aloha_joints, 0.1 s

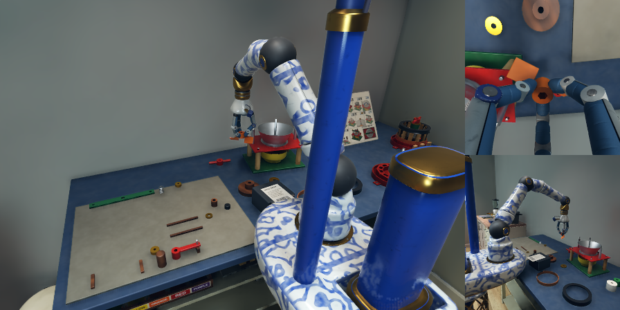R joints -24 33 -31 86 18 66 -65, 566 27 218, 0 0 -100, 58 81 1, 16, tips 0 -16 145, 14 8 145, -14 9 146. Torso joints 591. Base. Camera -413 479 686, 82 -34 -47, -39 -92 0
[-0.425, 0.574, -0.548, 1.495, 0.319, 1.160, -1.128, 0.12, 0.000, -0.016, 0.145, 0.014, 0.008, 0.145, -0.014, 0.009, 0.146, 0.591, 0.000, 0.000, 0.000]

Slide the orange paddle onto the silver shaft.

[-0.295, 0.602, -0.521, 1.370, 0.307, 1.247, -1.301, 0.19, 0.000, 0.014, 0.125, -0.022, -0.013, 0.112, 0.022, -0.012, 0.112, 0.591, 0.000, 0.000, 0.000]
